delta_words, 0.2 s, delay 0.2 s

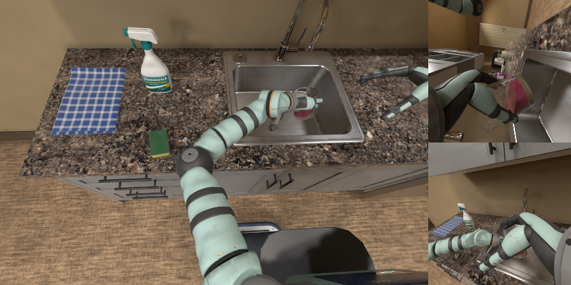R 345 309 258, -78 62 -8, -8 2 100, 81, tips 13 -10 103, 18 89 104, 3 90 105. L 343 559 421, 40 73 56, -91 39 14, 68, tips 12 1 105, 18 -80 106, 4 -81 105. Camera 673, 4 90 43, 100 -4 0

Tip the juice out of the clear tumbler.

R right 0 tipaway 0 L up 1 near 1 tipnear 5 tipright 4 close 15t501473499i499518501m500510499
